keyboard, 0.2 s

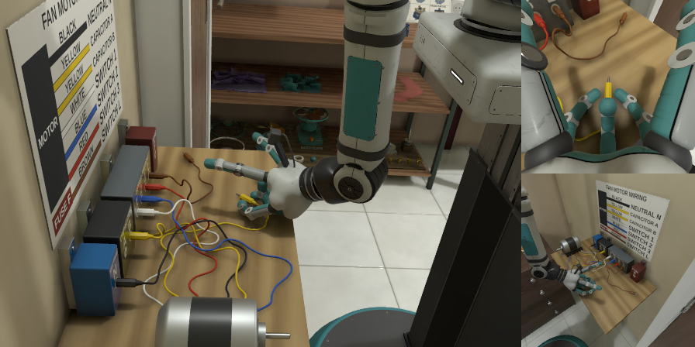R 15 540 772, -66 56 50, 71 67 20, 89, tips 0 -119 127, 112 -36 129, 11 15 146, 12 -17 93, -19 -7 146. Base. Camera 556, 4 53 85, 100 -7 0

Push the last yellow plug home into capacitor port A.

> a1 f2 w1 little 4 5 -1
